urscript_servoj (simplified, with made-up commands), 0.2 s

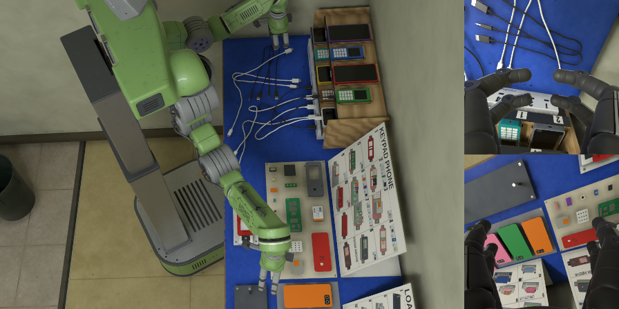R joints 88 -19 79 54 64 -153 -69, 98 -601 1007, 0 0 -100, 70 71 0, 126, tips 18 -74 147, 18 74 147, -18 74 147, -18 -74 147. L joints -6 2 52 54 129 137 26, 546 149 945, 1 -1 -100, 30 95 0, 24, tips 18 20 130, 18 -20 130, -18 -20 131, -18 20 131. Torso joints 788. Base. Camera -124 -968 2527, 17 44 -88, 88 -47 -6
right: servoj([1.5299, -0.3286, 1.3853, 0.9465, 1.1224, -2.6665, -1.2005])
right: rq_move(0)
right: set_thumb([0.018, -0.074, 0.147])
right: set_index([0.018, 0.074, 0.147])
right: set_middle([-0.018, 0.074, 0.147])
right: set_ring([-0.018, -0.074, 0.147])
left: servoj([-0.0980, 0.0392, 0.9039, 0.9421, 2.2441, 2.3932, 0.4575])
left: rq_move(207)
left: set_thumb([0.018, 0.020, 0.130])
left: set_index([0.018, -0.020, 0.130])
left: set_middle([-0.018, -0.020, 0.131])
left: set_ring([-0.018, 0.020, 0.131])
set_torso([0.788])
set_base([0.000, 0.000, 0.0000])

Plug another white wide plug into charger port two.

right: servoj([1.5291, -0.3271, 1.3837, 0.9464, 1.1209, -2.6658, -1.2007])
left: servoj([-0.0443, 0.0624, 0.7662, 0.9638, 2.3401, 2.2374, 0.5261])
left: set_ring([-0.018, 0.019, 0.130])
set_base([0.000, 0.000, -0.0002])
